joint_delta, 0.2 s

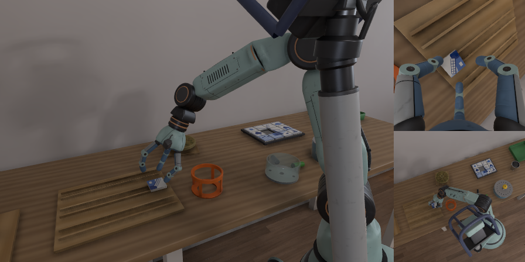R joints -13 0 109 29 44 -12, 465 194 850, 20 44 -88, 97 3 24, 70, tips 0 -43 147, 38 22 147, -37 21 147. Torso joints 27. Base. Camera -61 614 1260, 60 -70 -39, -76 -64 -2

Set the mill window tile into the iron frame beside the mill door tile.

R489521504509475489501t500500500i500500500m500500500 B500500500
